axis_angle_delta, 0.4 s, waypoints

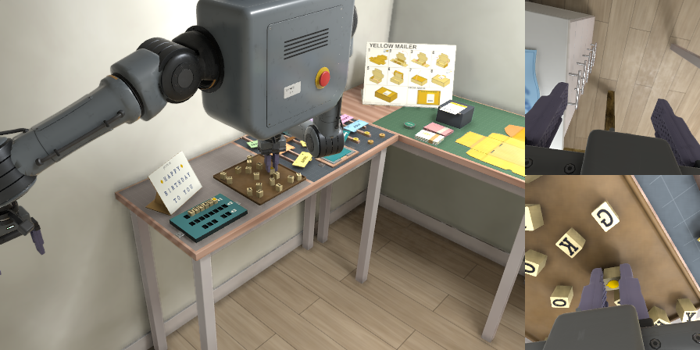R 379 -392 32, 0 0 -100, -45 -89 0, 18. L 337 526 185, 0 0 -100, 0 -100 0, 94. Base. Camera -710 743 977, 60 -60 -53, -71 -71 0

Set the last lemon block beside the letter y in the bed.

right position: 0.0 1.3 3.3; rotation: -0.05 0.11 0.99 3.5; gripper: 0.0
left position: 0.0 0.0 0.0
base: 0.0 0.0 0.0
